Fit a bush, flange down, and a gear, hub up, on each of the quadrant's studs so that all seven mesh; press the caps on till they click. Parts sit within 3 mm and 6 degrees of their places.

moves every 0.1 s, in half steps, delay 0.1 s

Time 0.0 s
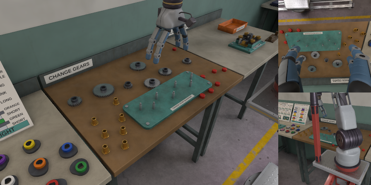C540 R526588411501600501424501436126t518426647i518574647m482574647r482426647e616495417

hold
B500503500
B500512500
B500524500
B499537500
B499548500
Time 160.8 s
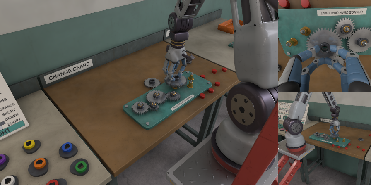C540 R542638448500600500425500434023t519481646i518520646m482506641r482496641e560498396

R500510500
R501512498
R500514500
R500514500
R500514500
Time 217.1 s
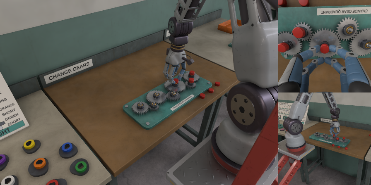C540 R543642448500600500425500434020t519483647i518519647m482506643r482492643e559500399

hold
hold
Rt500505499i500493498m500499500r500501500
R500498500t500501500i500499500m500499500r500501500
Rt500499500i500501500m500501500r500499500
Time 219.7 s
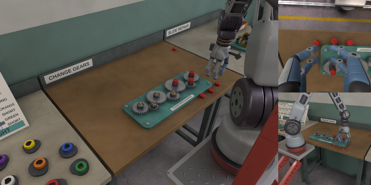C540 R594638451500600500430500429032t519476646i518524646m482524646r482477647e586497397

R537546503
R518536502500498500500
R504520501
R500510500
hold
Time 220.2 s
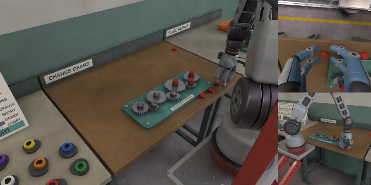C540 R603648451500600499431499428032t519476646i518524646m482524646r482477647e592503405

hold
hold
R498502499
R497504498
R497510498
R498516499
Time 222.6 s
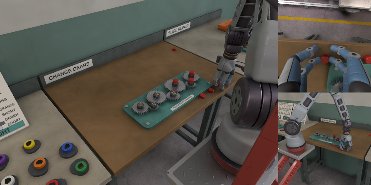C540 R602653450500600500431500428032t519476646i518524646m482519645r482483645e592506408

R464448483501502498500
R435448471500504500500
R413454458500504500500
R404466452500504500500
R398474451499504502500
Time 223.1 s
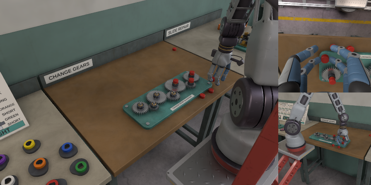C540 R591641445500600500429500429032t519476646i518524646m482519645r482483645e584497397

R398482451499506502500
R397488449499506502500
R395492448
R395494451499504502500
R402498453499504502500
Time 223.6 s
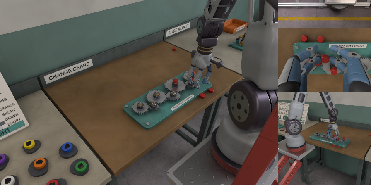C540 R564637432501600500427501432032t519476646i518524646m482519645r482483645e571491386

R414502459499504502500
R431506466
R454510479
R475512488
R491510496
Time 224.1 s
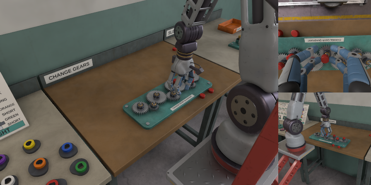C540 R545637422501600500425501434032t519476646i518524646m482519645r482483645e561491381

hold
R500502500
hold
hold
hold
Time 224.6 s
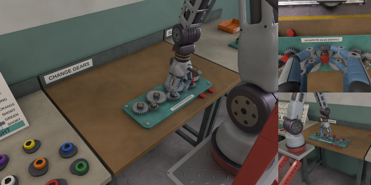C540 R543639422500600500425500434032t519476646i518524646m482519645r482483645e560492383

R502502501
R502504501
R502506501
R500508500
R500510500
R500510500
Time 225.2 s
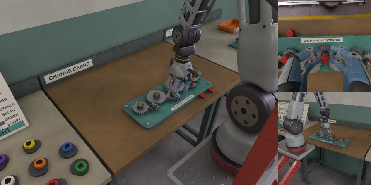C540 R543640422500600500425500434032t519476646i518524646m482519645r482483645e560492384

R500508500
hold
R500502500
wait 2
Rm500505500r500495500
Rm500504499r500496499
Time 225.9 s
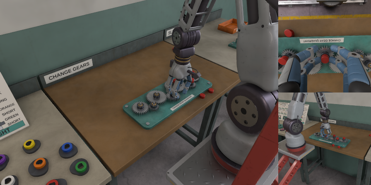C540 R543642422500600500425500434032t519476646i518524646m482519645r482483645e559493385

Rm500504499r500496499
Rm500504500r500494500
Rm500502501r500496501
Rr500498502
Rm500500501
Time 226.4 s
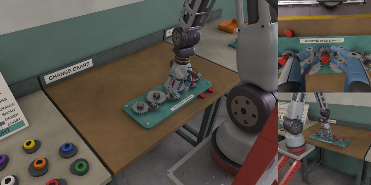C540 R543642422500600500425500434032t519476646i518524646m482525645r482476645e559493385

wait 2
R502484501m500499501r500501500
R508470503t500504499i500494498m500495499r500506498
R534462511t499500500i500500501m500499500r500501500
R561468520t500499500
R587476528i500502501
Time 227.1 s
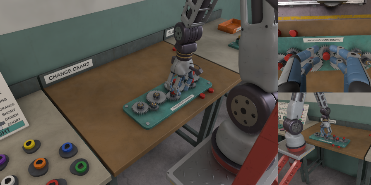C540 R546637423500600500425500434027t519478646i518521646m482522646r482479646e563491381

R601488532i500501500
R609500535
R612510535501500498500
R609522535
R601534532
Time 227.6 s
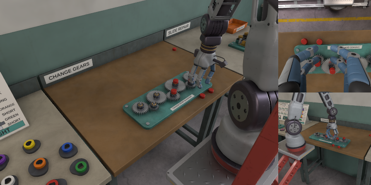C540 R571634431499600500425499434031t519476646i518524647m482523646r482477647e575490383

R583546527
R561552520
R535548512
R515538506
R503522499
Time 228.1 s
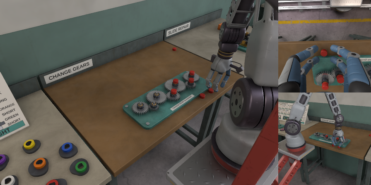C540 R590645437499600500425499434031t519476646i518524647m482523646r482477647e585497396

R500510500
hold
R500502500
hold
hold
hold
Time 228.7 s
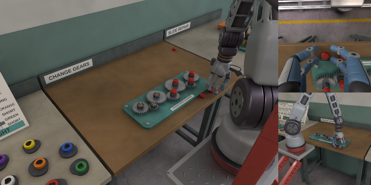C540 R591648437500600500425500434031t519476646i518524647m482523646r482477647e585499399

R498508499
R498514499
R498518499
R500518500
R500514500
R500508500
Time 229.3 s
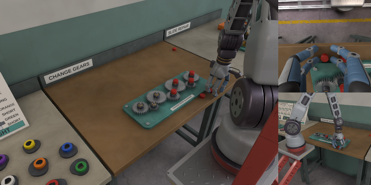C540 R590652437500600500425500434031t519476646i518524647m482523646r482477647e585501402

hold
hold
hold
Rm500496501r500505501
Rm500492499r500509498
Rm500491498r500509498
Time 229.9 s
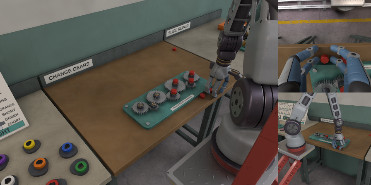C540 R590653437500600500425500434031t519476646i518524647m482522647r482479647e586501403

Rm500491497r500509497
Rm500491497r500509497
hold
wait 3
R496482499
R488462497
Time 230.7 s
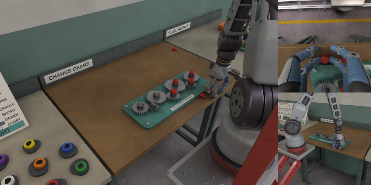C540 R590653437500600500425500434031t519476646i518524647m482519646r482482646e586501403

R463444490
R434440484
R409446477
R397460474
R391472472
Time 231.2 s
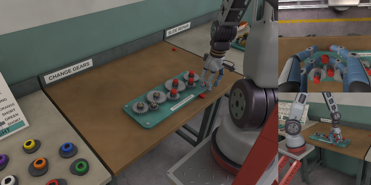C540 R578640434501600500425501434032t519476646i518524647m482519646r482482646e578493390

R388480470
R385486470
R385492470
R386496472
R388502473
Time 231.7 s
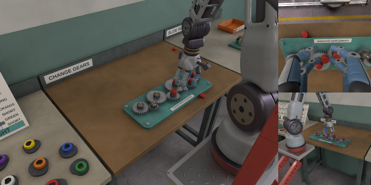C540 R550635426501600500425501434032t519476646i518524647m482519646r482482646e565490381

R399508475
R412512479
R441516484
R465518491
R487514498
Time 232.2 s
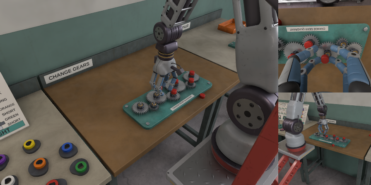C540 R526637420501600500425501434032t519476646i518524647m482519646r482482646e553492380

R494508501
hold
R500502500499500502500
hold
hold
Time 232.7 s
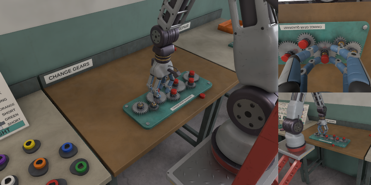C540 R524639420500600500425500434032t519476646i518524647m482519646r482482646e551493382

hold
R503502499
R504504498
R503506499
R500508500
R499510502
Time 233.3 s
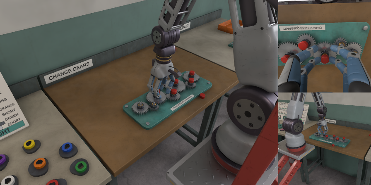C540 R525640420500600500425500434032t519476646i518524647m482519646r482482646e551494382

R500510500
R500508500
hold
hold
hold
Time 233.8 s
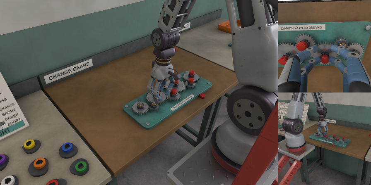C540 R525642420500600500425500434032t519476646i518524647m482519646r482483646e550495384

Rm500505500r500495500
Rm500504499r500496499
Rm500504499r500496499
Rm500504500r500494500
Rm500502501r500496501
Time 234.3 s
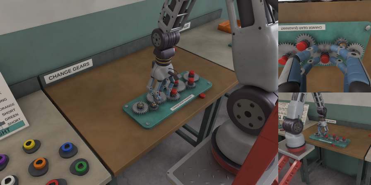C540 R525642420500600500425500434032t519476646i518524647m482523645r482479645e550495384

Rr500498501
hold
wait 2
R500486500i500498499m500499500
R504474501t500504499i500492498m500493499r500507499
R527466504t500500501i500501500m500499500r500501500
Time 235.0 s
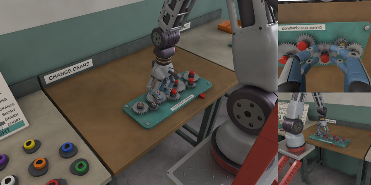C540 R525640420500600500425500434030t519476646i518522646m482524646r482476646e550494383

R550468508t500499501i500502501
R577474511i500504501r500498501
R595484513
R605494513
R606500514501500498500
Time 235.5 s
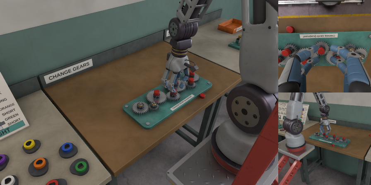C540 R542634422499600500425499434031t519476647i518523647m482523646r482477647e561490378

R605508516
R604516515
R599526514
R593536512
R574546512
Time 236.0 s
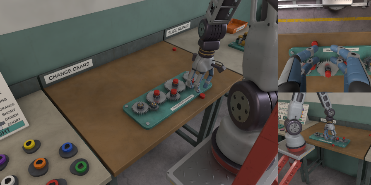C540 R568637426499600500425499434031t519476647i518523647m482523646r482477647e572490382

R553548507
R528542505
R513532502
R502520501
R500508500
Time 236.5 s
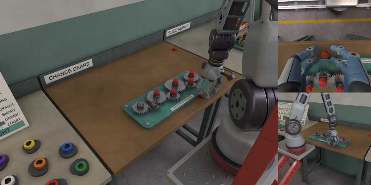C540 R578648427500600500425500434031t519476647i518523647m482523646r482477647e578495394

R500502500
hold
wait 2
R498508499
R498514499
R498518499
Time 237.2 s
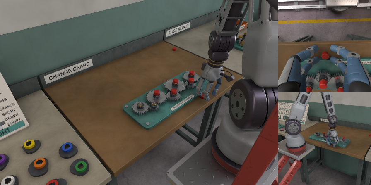C540 R578649427500600500425500434031t519476647i518523647m482523646r482477647e578496396

R499516497
R500512500
R500508500
hold
hold
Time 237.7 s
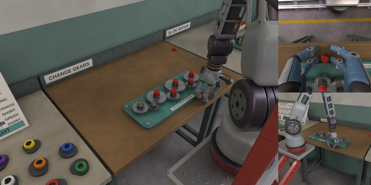C540 R578652427500600500425500434031t519476647i518523647m482523646r482477647e578499400

hold
Rm500496501r500505500
Rm500492499r500509498
Rm500491498r500509498
Rm500491497r500509497
Rm500491497r500509497
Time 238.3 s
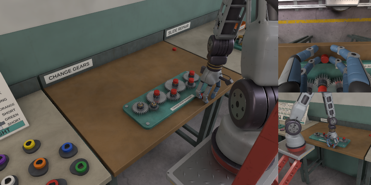C540 R578652427500600500425500434031t519476647i518523647m482519646r482482646e578499400

hold
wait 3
R500482500
R494464498
R472448488
R445448477
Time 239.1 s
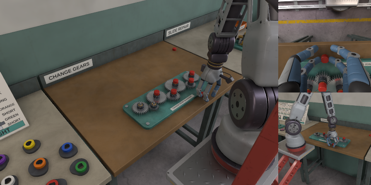C540 R577649427500600500425500434031t519476647i518523647m482518646r482482646e577496396

R420452468
R406464463
R397476459
R395484458
R393488459
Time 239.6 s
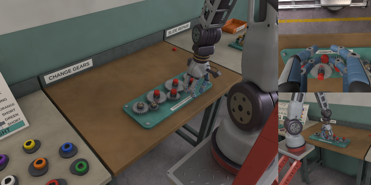C540 R558638419501600500425501434031t519476647i518523647m482518646r482482646e568489380

R394492457
R395496458
R400500462
R413504468
R431508473
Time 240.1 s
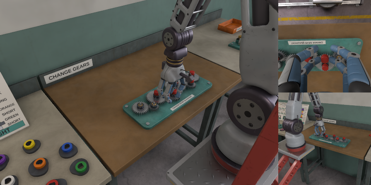C540 R531636409501600501425501434031t519476647i518523647m482518646r482482646e556489373

R455510481499502502500
R473512489
hold
R496506499
hold
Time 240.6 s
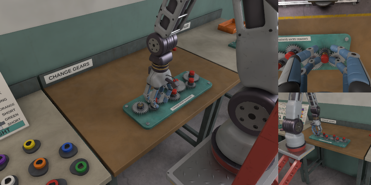C540 R521639404501600500424501435031t519476647i518523647m482518646r482482646e549491373

hold
hold
R502502501
R503504499
R501506498
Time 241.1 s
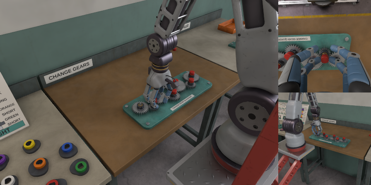C540 R521639404500600500424500435031t519476647i518523647m482518646r482482646e549491374

R500508500
R500510500
R500510500
R500508500
hold
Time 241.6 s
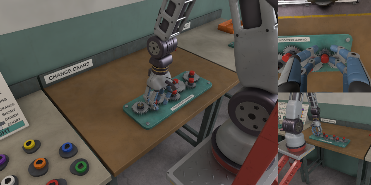C540 R521641404500600500424500435031t519476647i518523647m482518646r482482646e548492375

R500502500
hold
hold
hold
Rm500505500r500495500
Rr500496499
